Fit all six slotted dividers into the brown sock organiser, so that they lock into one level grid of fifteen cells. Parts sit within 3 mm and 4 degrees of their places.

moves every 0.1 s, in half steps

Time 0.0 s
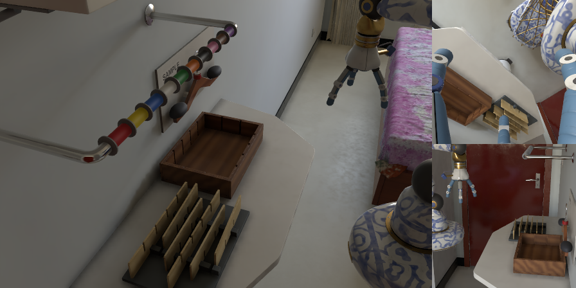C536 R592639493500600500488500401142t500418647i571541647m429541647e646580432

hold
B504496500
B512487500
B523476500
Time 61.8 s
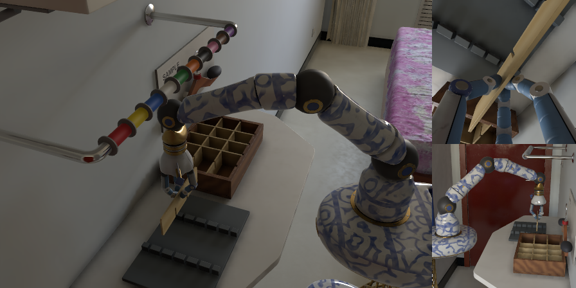C536 R470690451499600498406500534000t500489645i504504645m494503644e548607441

R508468528502478499500
R511486538502470499500
R512496545500464500500
R514500548500462500500
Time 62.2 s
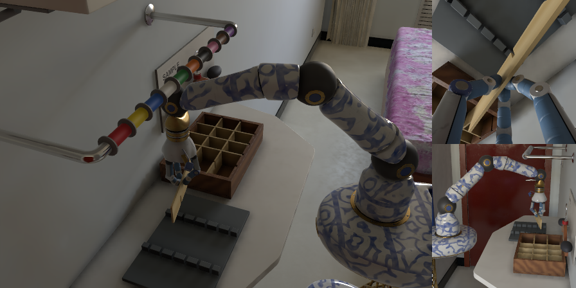C536 R472686458499600499401499514000t500489645i504504645m494504644e550604445

R514500548500462500500
R513502549502460499500
R514502551502460499500
R514500548500462500500
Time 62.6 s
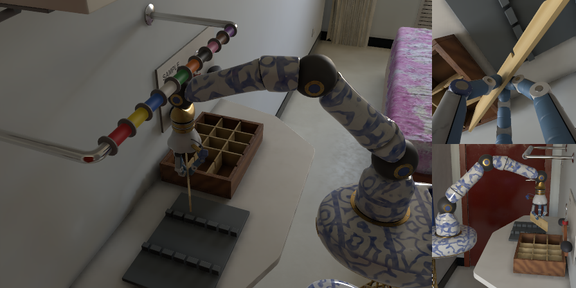C536 R474686469500600499401499485000t500489645i504504645m494504644e551603451

R514500548500462500500
R514502548500462500500e503496519
R513502549500462500500
R514500548502462499500
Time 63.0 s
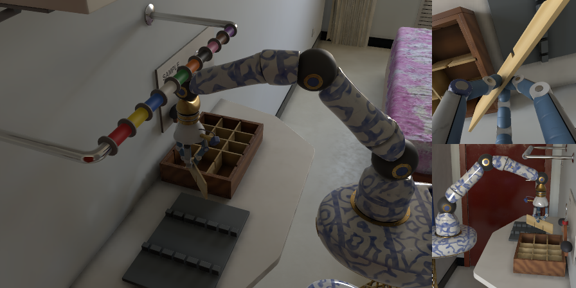C536 R477686479499600498409499458000t500489645i504504645m494504644e552601456

R514500548502462499500
R514500548500462500500
R514502548500462500500
R514502548500462500500
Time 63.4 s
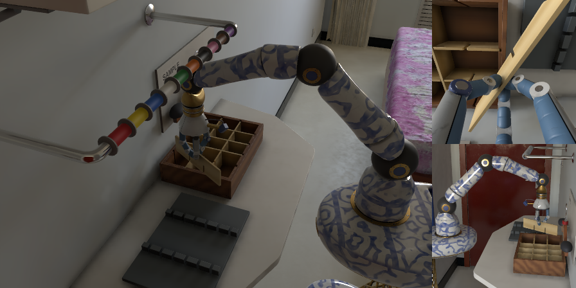C536 R480687489500600499425499434000t500489645i504504645m494504644e554601462

R513500546500460500500
R513500549500460500500
R514502548502462499500
R511502543502466499500
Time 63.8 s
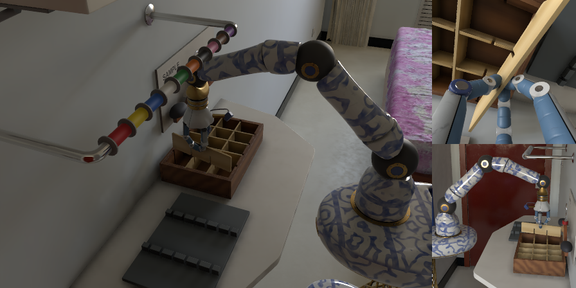C536 R483687499500600499446499416000t500489645i504504645m494504644e555602468

R508504535500470500500
R507506526500480500500
R506506517500488500500
hold
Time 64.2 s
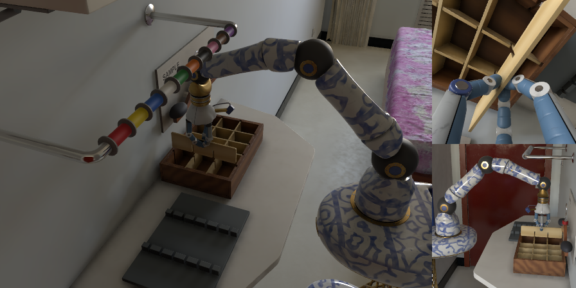C536 R484688505500600499461499408000t500489645i504504645m494504644e555602471

hold
hold
R501504497500498500500
R501508497498496501500
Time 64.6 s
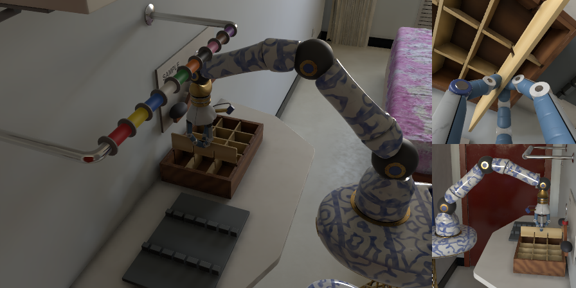C536 R485689505500600499463499407000t500489645i504504645m494504644e555602472

R501510497
R500508500
R500508500
R500510500
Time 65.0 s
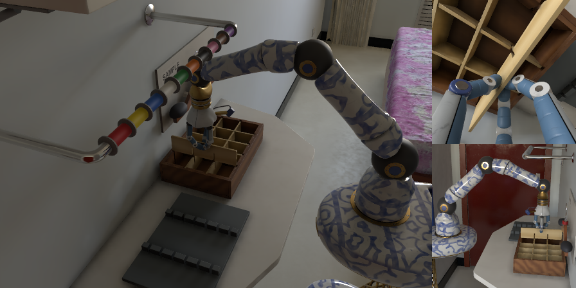C536 R485691505499600498463498407000t500489645i504504645m494504644e555603472

R501512502
R500514500
R500520500
R502524499
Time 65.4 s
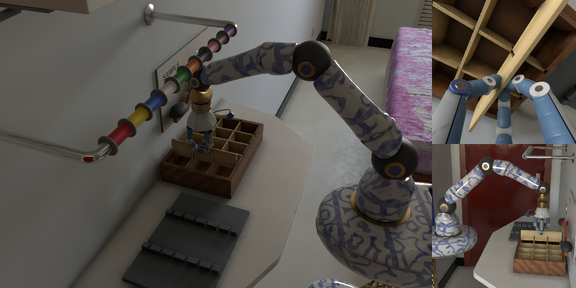C536 R485695505499600498463498407000t500489645i504504645m494504644e554604472

R502526499
R500524500
R500522500
R500520500
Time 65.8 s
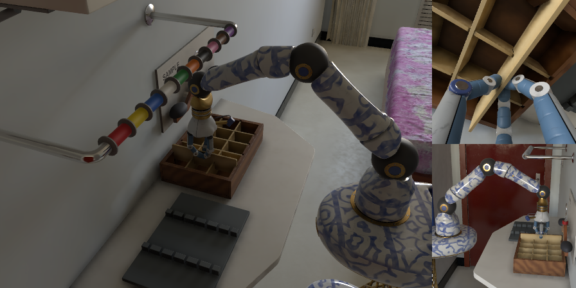C536 R485700505499600498463498407000t500489645i504504645m494504644e553605473

R500520500
R500522500
R500522500
R500520500
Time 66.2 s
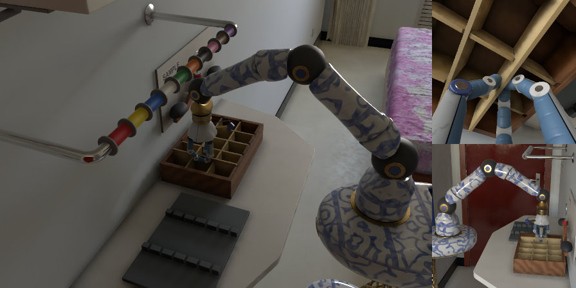C536 R485705505499600498463498407000t500489645i504504645m494504644e551607473

R500516500
R500512500
R500508500
R500508500
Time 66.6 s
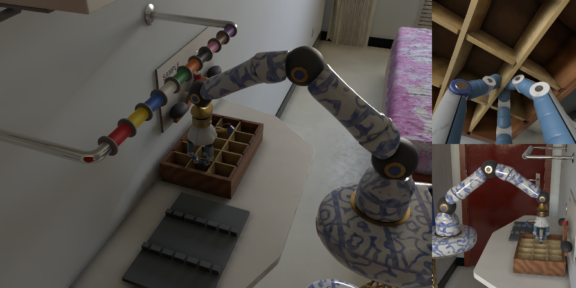C536 R485707505499600498463498407000t500489645i504504645m494504644e550608474

hold
hold
R500502500t500513493i484490488m516491489
R500496500t500499500i499500500m501500500
R500484500i501500500m499500500
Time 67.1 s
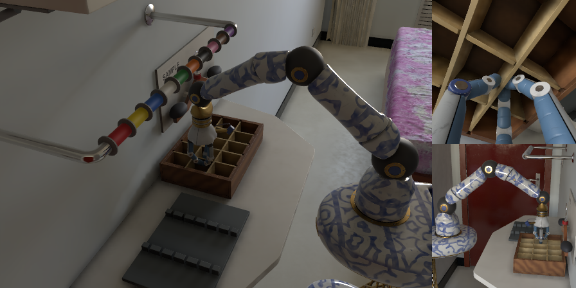C536 R485707505499600498463498407003t500487646i505504646m493504645e550608474

R502470499t500499500i501501500m499501500
R504448500t500499499i501501499m499501499
R508432502t500498499i502501499m498501499
R523428506t500491500i510505500m491505500
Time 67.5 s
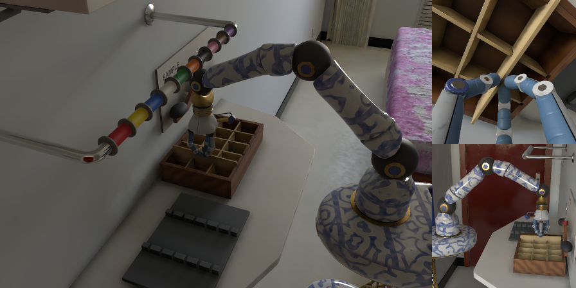C536 R486695505499600498463498407007t500485645i507506645m491506644e554604473

R544434510499500498500t500485501i517509501m485508501
R568444513t500482501i520510502m481510502
R586452519t500485500i517509501m484509501
R595460522t500492500m489506501
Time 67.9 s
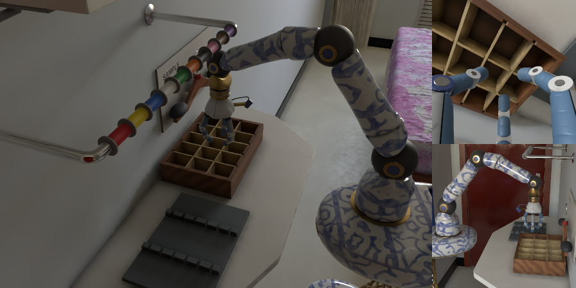C536 R501684508499600498463498407049t500465646i527516646m473516646e565594471

R595464522
R584470520
R570476517
R550484511
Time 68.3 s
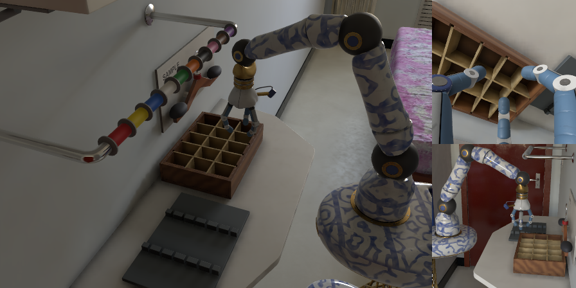C536 R517678512499600498463498407056t500464646i531518646m469518647e579586469

R530490507
R514496503
hold
hold
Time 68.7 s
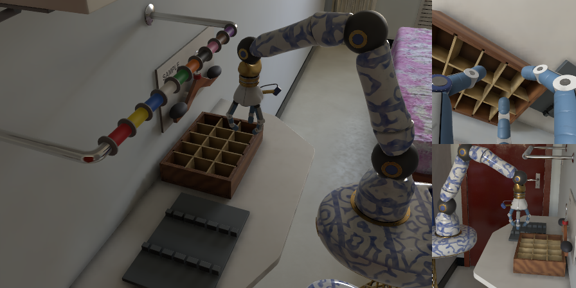C536 R520677513500600498463498407056t500464646i531518646m469518647e581585469

hold
hold
hold
hold
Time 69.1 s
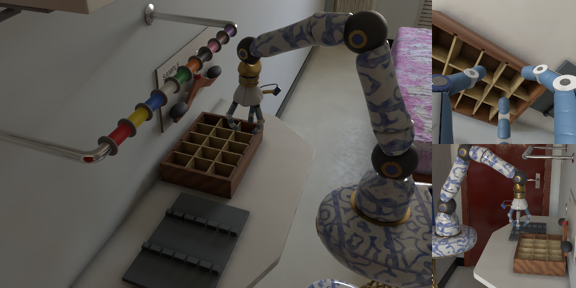C536 R520677513500600498463498407056t500464646i531518646m469518647e581585469

hold
hold
hold
hold
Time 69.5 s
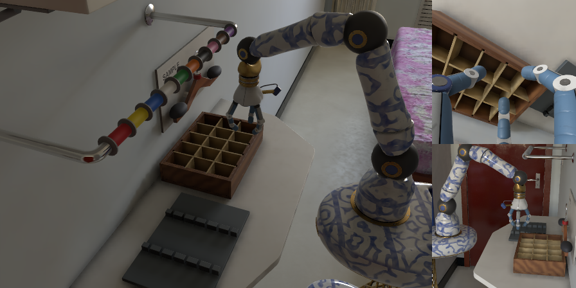C536 R520677513500600498463498407056t500464646i531518646m469518647e581585469

done
